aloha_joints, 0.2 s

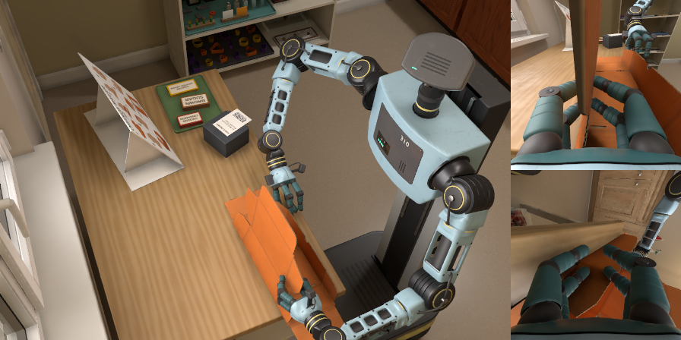R joints 54 70 -90 116 131 -32 -98, 361 -99 45, 3 85 -53, -18 52 83, 18, tips 19 -17 131, 19 17 131, -19 20 132, -19 -18 131. L joints 18 21 -5 74 103 -87 -3, 497 134 81, 8 -99 -14, -99 -7 -7, 0, tips 18 2 128, 19 -11 129, -19 -15 133, -19 -2 127. Torso joints 665. Base. Camera 900 776 1477, -27 -57 -77, -91 41 1
[0.307, 0.369, -0.085, 1.283, 1.802, -1.515, -0.057, 0.00, 0.018, 0.002, 0.128, 0.019, -0.011, 0.129, -0.019, -0.015, 0.133, -0.019, -0.002, 0.127, 0.934, 1.224, -1.576, 2.020, 2.289, -0.564, -1.712, 0.16, 0.019, -0.017, 0.131, 0.019, 0.017, 0.131, -0.019, 0.020, 0.132, -0.019, -0.018, 0.131, 0.665, 0.000, 0.000, 0.000]

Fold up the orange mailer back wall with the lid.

[0.315, 0.370, -0.094, 1.269, 1.797, -1.520, -0.041, 0.00, 0.018, -0.015, 0.118, 0.019, 0.017, 0.112, -0.019, 0.024, 0.109, -0.019, -0.023, 0.110, 1.034, 1.242, -1.556, 1.871, 2.257, -0.784, -1.624, 0.16, 0.019, -0.017, 0.131, 0.019, 0.018, 0.131, -0.019, 0.017, 0.131, -0.019, -0.016, 0.132, 0.664, 0.000, 0.000, 0.000]
